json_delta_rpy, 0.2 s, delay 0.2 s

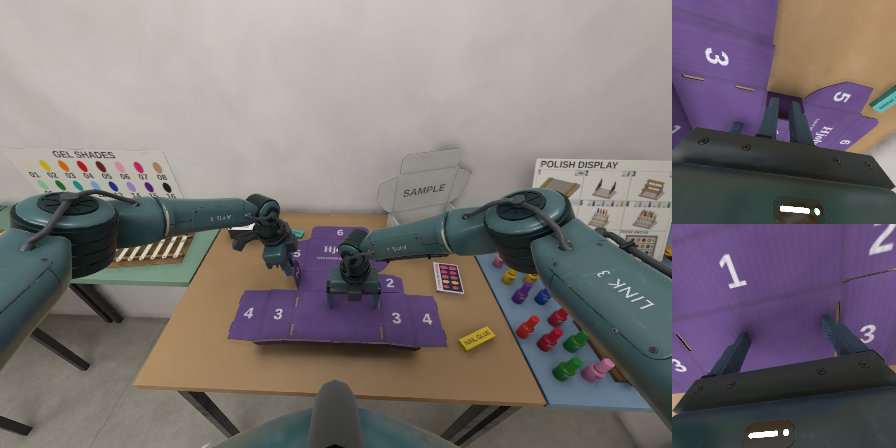R 502 -44 835, 2 0 -100, -2 -100 0, 100. L 578 124 887, 7 -17 -98, 100 0 7, 16. Base. Head 0 40. Camera 110 -1 1431, 77 0 -64, 0 -100 0

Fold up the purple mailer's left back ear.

{"left": {"position": {"x": -0.7, "y": -17.2, "z": -12.9}, "rotation": {"roll": -3.0, "pitch": 0.2, "yaw": -0.2}}}
